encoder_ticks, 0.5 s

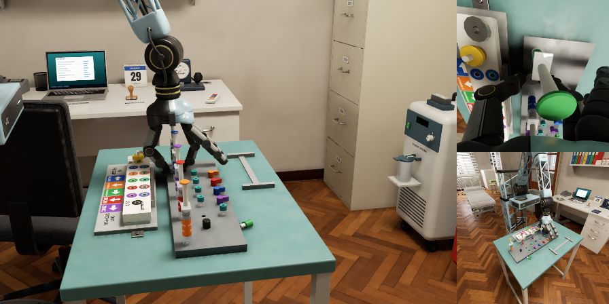R joints 14 30 -2 127 4 21 -15, 559 -136 39, 3 0 -100, 100 -7 3, 23, tips 0 -26 176, 30 120 161, 0 21 178, -30 120 161. Torso joints 521. Camera 395 -1228 466, 25 91 -34, 96 -27 -1
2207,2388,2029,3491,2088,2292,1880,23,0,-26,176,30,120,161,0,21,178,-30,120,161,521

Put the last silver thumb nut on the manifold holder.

2206,2376,2027,3490,2087,2305,1881,8,0,-21,174,30,106,171,0,14,176,-30,106,170,521
